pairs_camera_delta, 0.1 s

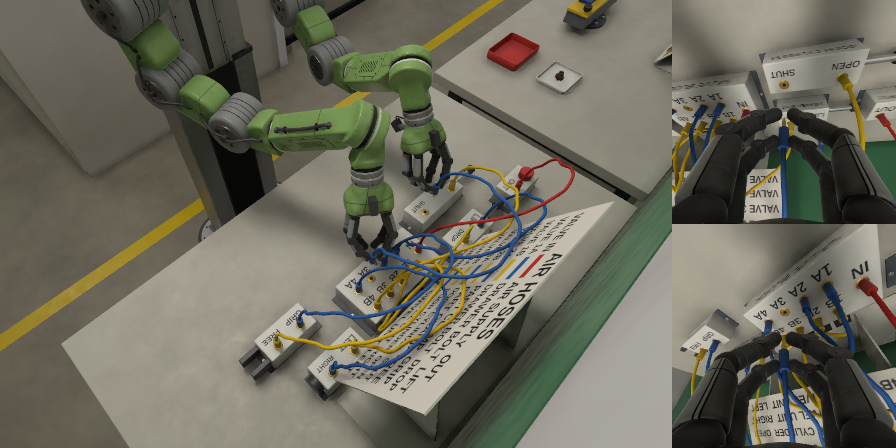R 70 49 915, 8 86 51, 99 -14 8, 3, tips 19 -10 147, 18 10 146, -18 12 147, -18 -12 147. L 207 -91 1007, 26 79 55, 82 -48 31, 4, tips 19 10 147, 18 -10 147, -18 -12 147, -18 12 147. Base. Camera 939, -1 -56 -83

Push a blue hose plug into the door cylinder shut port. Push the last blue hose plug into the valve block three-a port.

R: position x=+0 y=+12 z=+20 rotation rx=-0.1 ry=+0.8 rz=+0.5 grip=-1 thumb thumb_x=+0 thumb_y=+0 thumb_z=+0 index index_x=+0 index_y=-1 index_z=+0 middle middle_x=+0 middle_y=-24 middle_z=-12 ring ring_x=+0 ring_y=+24 ring_z=-12 | L: position x=-9 y=+10 z=+23 rotation rx=-0.5 ry=-0.4 rz=-1.5 grip=+1 index index_x=+0 index_y=+0 index_z=+0 middle middle_x=+0 middle_y=+25 middle_z=-12 ring ring_x=+0 ring_y=-25 ring_z=-13 | base forward=+0 left=+0 turn_left=+0.0
